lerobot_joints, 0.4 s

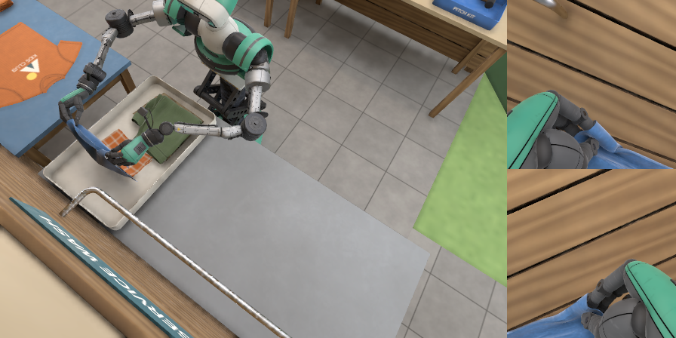R joints 87 44 -72 88 28 -29 116, 741 -102 271, 53 75 -40, 85 -46 25, 0, tips 15 45 122, 20 54 125, 5 53 124, -12 48 122, -28 50 109. L joints 83 42 -66 91 21 -36 118, 736 98 278, 58 -72 -39, -82 -52 -26, 0, tips 15 -52 119, 23 -56 126, 3 -52 124, -13 -49 122, -28 -51 110. Torso joints 196. Base. Camera 797 759 1234, -34 -22 -91, -65 76 6
{"right_j1.pos": 87.2, "right_j2.pos": 43.8, "right_j3.pos": -71.7, "right_j4.pos": 88.1, "right_j5.pos": 27.7, "right_j6.pos": -28.9, "right_j7.pos": 115.9, "right_grip.pos": 0, "right_thumb_x.pos": 14.9, "right_thumb_y.pos": 45.0, "right_thumb_z.pos": 122.1, "right_index_x.pos": 20.2, "right_index_y.pos": 54.1, "right_index_z.pos": 125.5, "right_middle_x.pos": 5.2, "right_middle_y.pos": 52.5, "right_middle_z.pos": 124.3, "right_ring_x.pos": -12.5, "right_ring_y.pos": 47.9, "right_ring_z.pos": 121.8, "right_little_x.pos": -28.0, "right_little_y.pos": 50.5, "right_little_z.pos": 109.5, "left_j1.pos": 83.2, "left_j2.pos": 42.3, "left_j3.pos": -66.0, "left_j4.pos": 91.2, "left_j5.pos": 21.4, "left_j6.pos": -35.9, "left_j7.pos": 118.5, "left_grip.pos": 0, "left_thumb_x.pos": 15.5, "left_thumb_y.pos": -51.8, "left_thumb_z.pos": 119.1, "left_index_x.pos": 22.7, "left_index_y.pos": -56.4, "left_index_z.pos": 125.6, "left_middle_x.pos": 3.1, "left_middle_y.pos": -51.9, "left_middle_z.pos": 123.6, "left_ring_x.pos": -12.7, "left_ring_y.pos": -49.0, "left_ring_z.pos": 121.6, "left_little_x.pos": -27.6, "left_little_y.pos": -51.0, "left_little_z.pos": 109.5, "t1.pos": 196.0, "forward.pos": 0.0, "left.pos": 0.0, "turn_left.pos": 0.0}

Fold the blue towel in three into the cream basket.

{"right_j1.pos": 85.0, "right_j2.pos": 39.8, "right_j3.pos": -71.9, "right_j4.pos": 82.3, "right_j5.pos": 19.3, "right_j6.pos": -27.2, "right_j7.pos": 119.9, "right_grip.pos": 0, "right_thumb_x.pos": 20.5, "right_thumb_y.pos": 76.8, "right_thumb_z.pos": 103.1, "right_index_x.pos": 19.6, "right_index_y.pos": 32.3, "right_index_z.pos": 115.0, "right_middle_x.pos": 4.8, "right_middle_y.pos": 43.8, "right_middle_z.pos": 120.0, "right_ring_x.pos": -12.5, "right_ring_y.pos": 47.9, "right_ring_z.pos": 121.8, "right_little_x.pos": -28.0, "right_little_y.pos": 50.4, "right_little_z.pos": 109.5, "left_j1.pos": 80.8, "left_j2.pos": 39.1, "left_j3.pos": -65.7, "left_j4.pos": 85.6, "left_j5.pos": 15.2, "left_j6.pos": -33.9, "left_j7.pos": 120.2, "left_grip.pos": 0, "left_thumb_x.pos": 20.3, "left_thumb_y.pos": -74.4, "left_thumb_z.pos": 104.1, "left_index_x.pos": 19.4, "left_index_y.pos": -34.2, "left_index_z.pos": 115.1, "left_middle_x.pos": 4.4, "left_middle_y.pos": -44.0, "left_middle_z.pos": 119.5, "left_ring_x.pos": -12.7, "left_ring_y.pos": -49.0, "left_ring_z.pos": 121.6, "left_little_x.pos": -27.6, "left_little_y.pos": -50.9, "left_little_z.pos": 109.5, "t1.pos": 195.6, "forward.pos": 0.0, "left.pos": -0.1, "turn_left.pos": 0.0}
